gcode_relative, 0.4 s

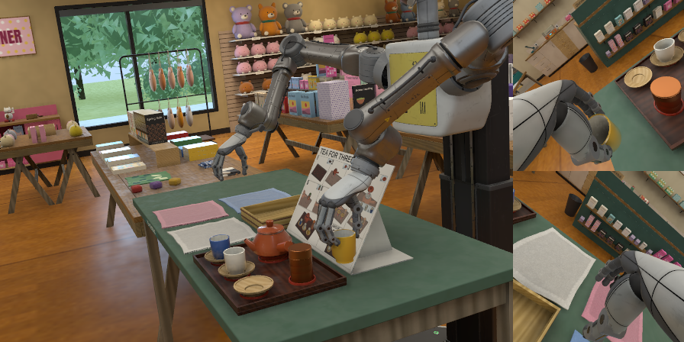R 572 -467 164, 0 0 -100, 100 1 0, 77, tips 11 4 134, 25 97 136, 7 97 136, -11 98 132. L 595 344 166, 0 0 -100, -100 3 0, 48, tips 13 -15 134, 25 -77 136, 6 -82 135, -12 -74 131. Base. Camera 1160 1380 593, -34 -92 -21, -92 37 -11

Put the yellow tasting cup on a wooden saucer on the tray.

T1 G91 G1 X0.3 Y-0.1 Z-0.2 A0.0 B0.0 C0.0 S77.4
T2 G91 G1 X62.1 Y-20.0 Z-0.2 A0.0 B-0.3 C0.8 S33.8
T2 M100 (thumb) -1.0 -0.1 -0.3
